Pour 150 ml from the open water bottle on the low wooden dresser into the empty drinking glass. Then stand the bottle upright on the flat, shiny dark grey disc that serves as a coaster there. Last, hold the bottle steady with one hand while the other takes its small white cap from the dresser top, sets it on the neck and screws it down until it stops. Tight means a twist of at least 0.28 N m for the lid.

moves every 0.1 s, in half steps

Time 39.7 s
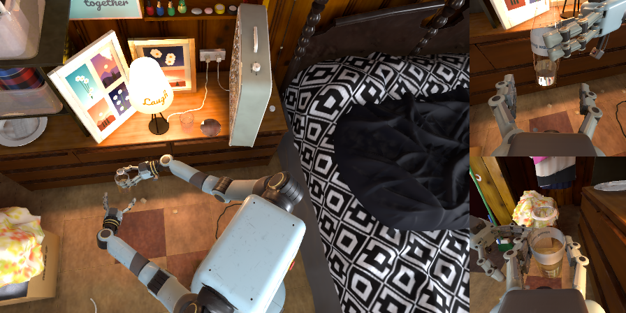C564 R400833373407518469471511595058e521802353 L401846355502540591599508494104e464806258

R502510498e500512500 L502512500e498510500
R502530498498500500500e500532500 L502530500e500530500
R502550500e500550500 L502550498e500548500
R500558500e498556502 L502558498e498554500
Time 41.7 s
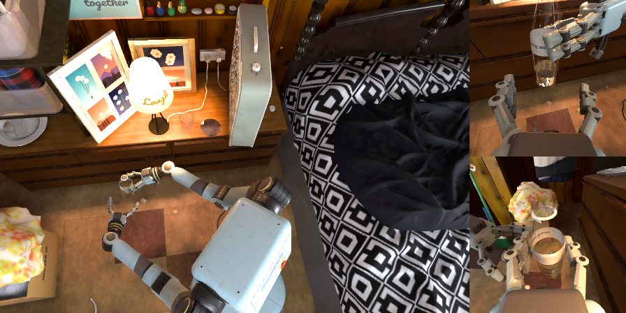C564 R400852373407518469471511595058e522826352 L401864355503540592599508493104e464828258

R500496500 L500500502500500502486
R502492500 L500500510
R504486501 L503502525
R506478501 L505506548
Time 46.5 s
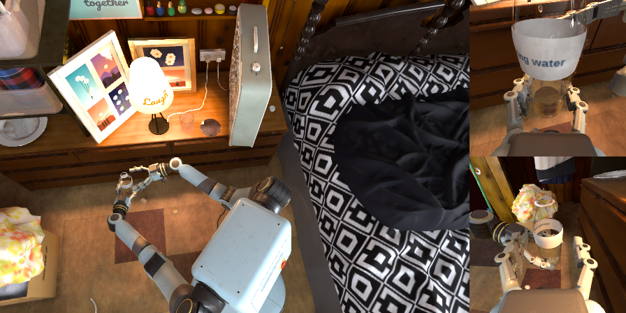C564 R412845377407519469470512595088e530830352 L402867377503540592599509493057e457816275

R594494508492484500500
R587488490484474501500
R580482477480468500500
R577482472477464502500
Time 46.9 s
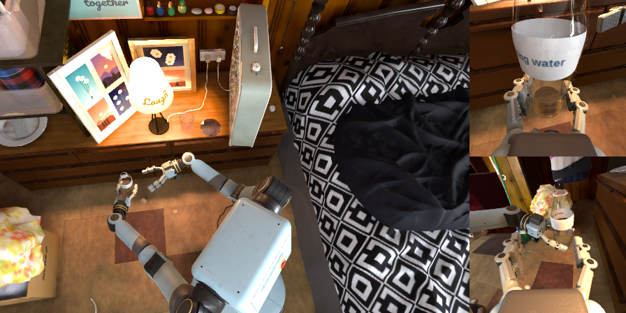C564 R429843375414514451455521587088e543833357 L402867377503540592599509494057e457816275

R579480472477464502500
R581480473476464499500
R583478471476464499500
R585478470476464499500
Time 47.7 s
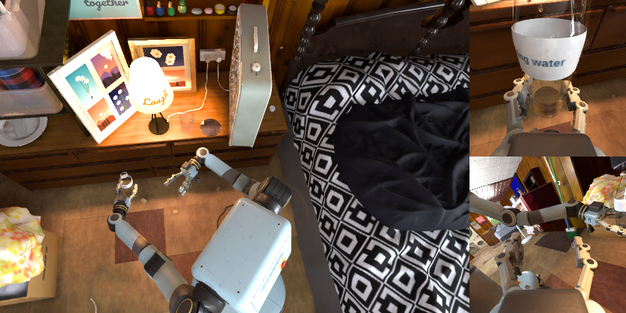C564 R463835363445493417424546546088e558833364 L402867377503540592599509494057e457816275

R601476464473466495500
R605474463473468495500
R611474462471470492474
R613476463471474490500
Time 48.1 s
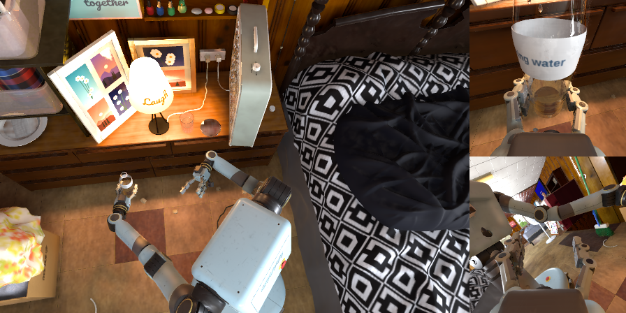C564 R484831356462479410420557520081e569834362 L402867377503540592599509493057e457816275

R615476463474478489500
R615478465476482487500
R616480467476486485500
R616482469481490484500
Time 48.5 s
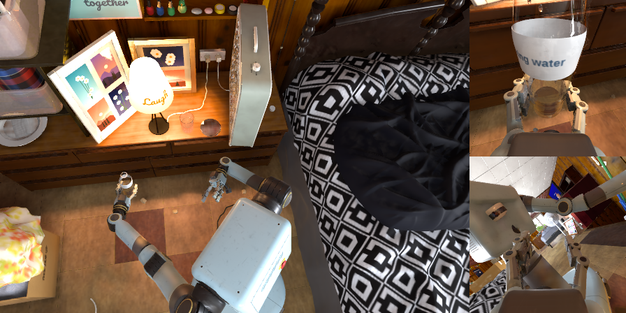C564 R507827349469468411425566503062e589831359 L402867377503540592599509493057e457816275

R615484473483496480500
R616486478486500477500
R618492480488502475500
R617496484493504474500
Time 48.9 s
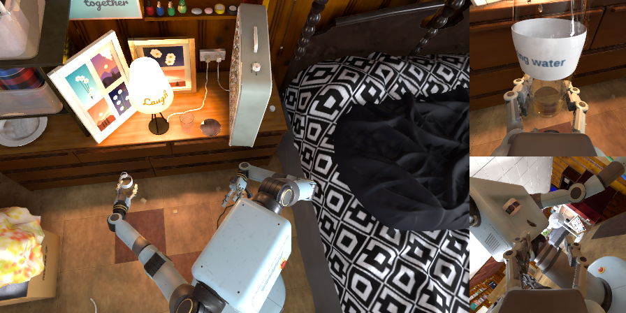C564 R530825344463466413437578497062e615815363 L403867377503540592599509493057e457816275

R616502492495504471500
R615510506498502469500
R607520527502498470500
R594528553507494473500
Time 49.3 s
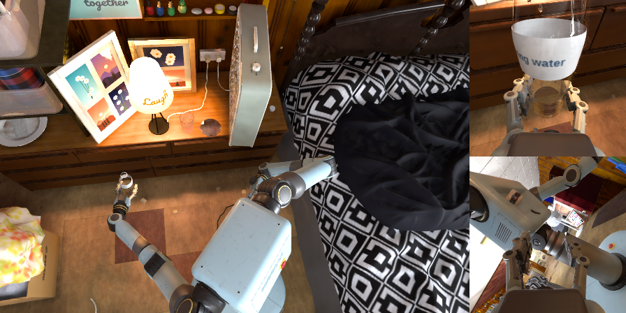C564 R553827347455475414455589498062e630785379 L403867377503540592599509494057e457816275

R575532578510490478500
R555530596513488484500
R539526605516488489500
R527520611520486490500
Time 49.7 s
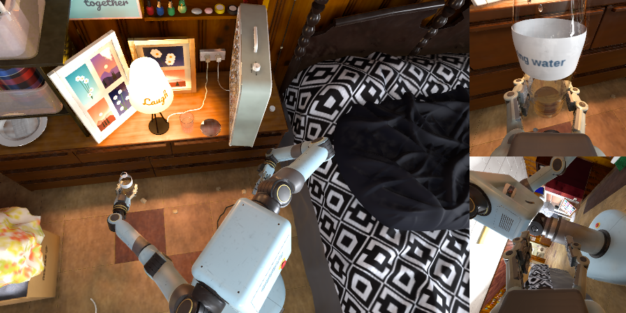C564 R563833366460489409465594504062e623773393 L402867377502540592599509494057e457816275

R520514616522488492500
R514508619524488492500
R512502618527488495500
R510498618530490494500
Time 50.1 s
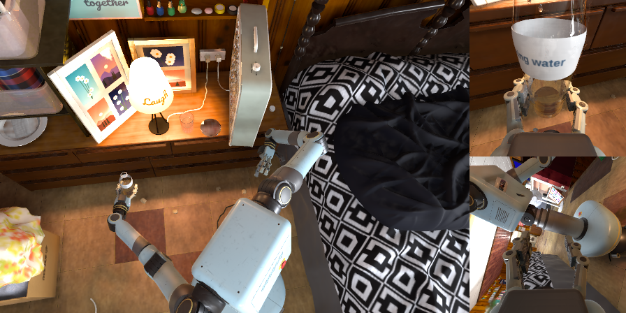C564 R566835390468507406469593518062e617772399 L403867377502540592599509494057e457816275

R508496618532494494500
R508494618534498494500
R506494617536500495500
R507494613540502495500
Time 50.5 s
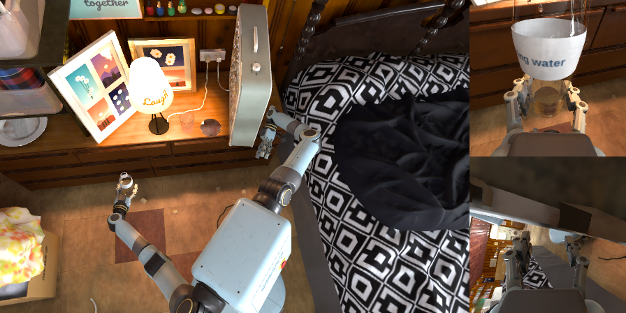C564 R568834413470531410473588539062e612773403 L403867377502540592599509494057e457816275

R503492609540502495500
R502488604542502496500
R503486602542502496500
R505482601542502496500
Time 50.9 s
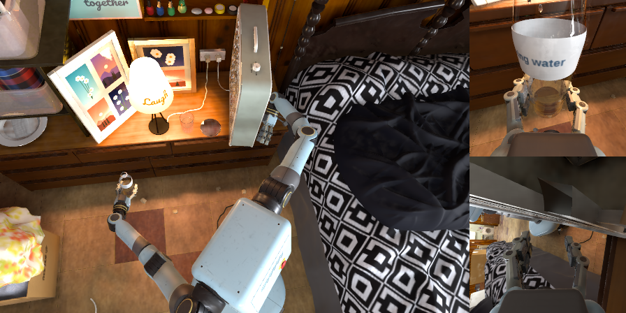C564 R569831434471556422475574562062e607774406 L402867377502540592599509494057e457816275

R505480599542502496500
R508482595542502494500
R515484592542500492500
R519486589542500492500
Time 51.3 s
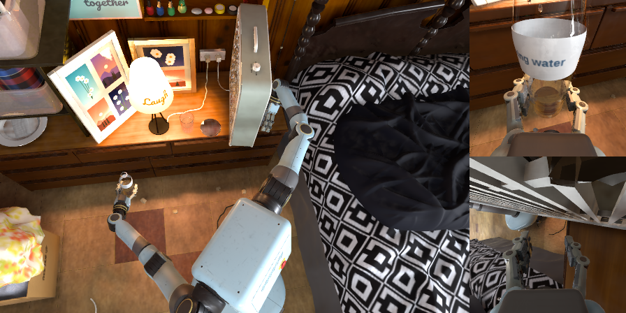C564 R571828453474576441478555581062e602773409 L402867377502540592599509494057e457816275

R524490588541498490500
R528494585539498487500
R531498583540496485500
R533498580540496483500
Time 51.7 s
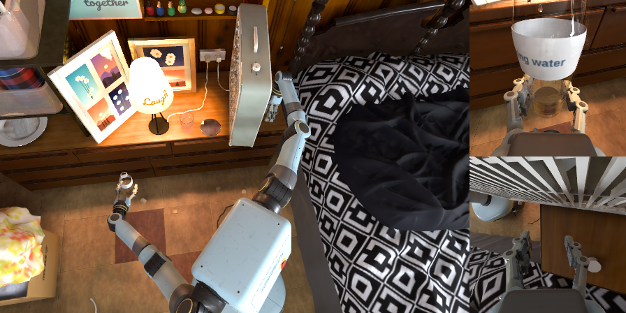C564 R577826470482591463480533592062e598772412 L403867377502540592599509494057e457816275

R535496580540496483500
R537498581540496483500
R538496577538496483500
R535494570534496484500
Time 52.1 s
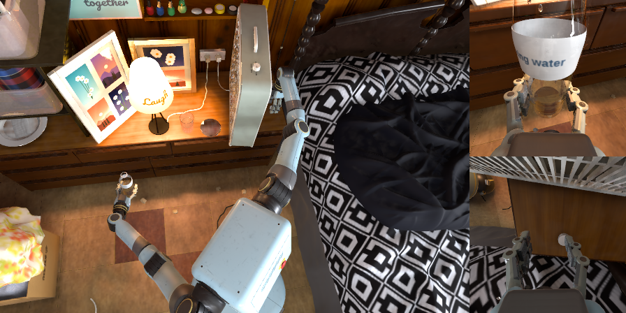C564 R585825485494599488479511597062e596770413 L403867377502540592599509494057e457816275

R530492557527496487500
R519496540520496490500
R512498525513498494500
R504498511
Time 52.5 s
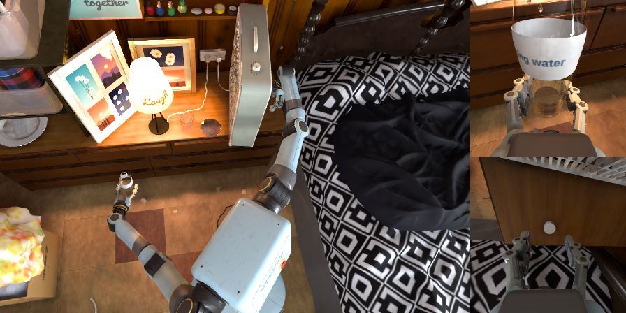C564 R589825492500600499477500597062e595770413 L403867377502540592599509494057e457816275

hold
hold
hold
R500510500500500500490
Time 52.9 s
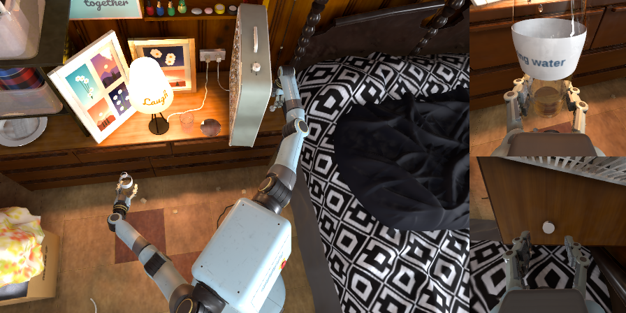C564 R589825493499600500477500597062e595770413 L402867377502540592599509494057e457816275

R500524502
R499546504
R499562504
R499564504
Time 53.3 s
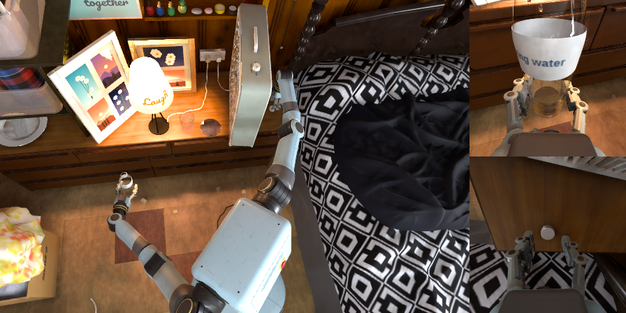C564 R588835493499600499477500597052e591773414 L402867377502540592599509494057e457816275

R502556502
R500542500
R500532500
R500518500
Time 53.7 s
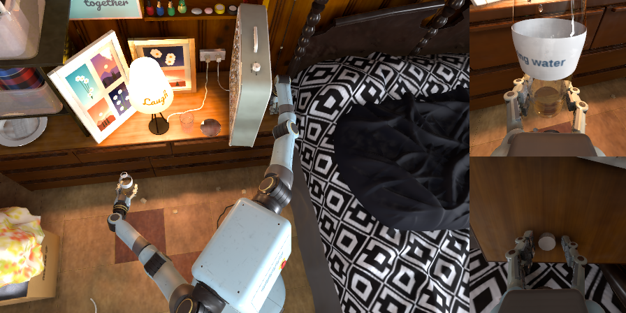C564 R588843494499600500477500597052e586776415 L403867377502540592599509494057e457816275

R502510500
hold
hold
hold
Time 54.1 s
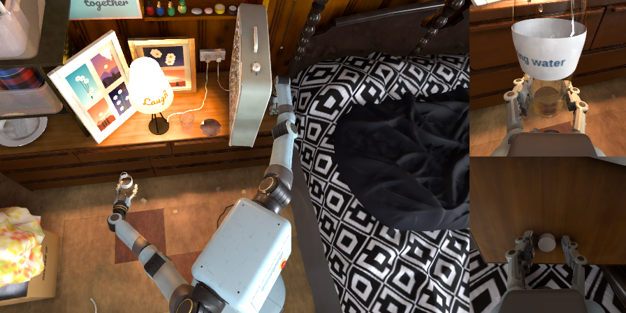C564 R589844494500600500477500597052e585777415 L403867377502540592599509494057e457816275

R500502500500500500490
R500502500500500500490
R500502500500500500490
R500502498500500500477
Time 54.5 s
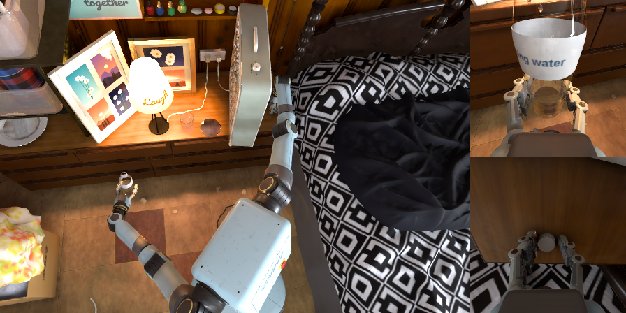C564 R589843494500600500477500597040e585776415 L402867377502540592599509494057e457816275

hold
hold
hold
hold
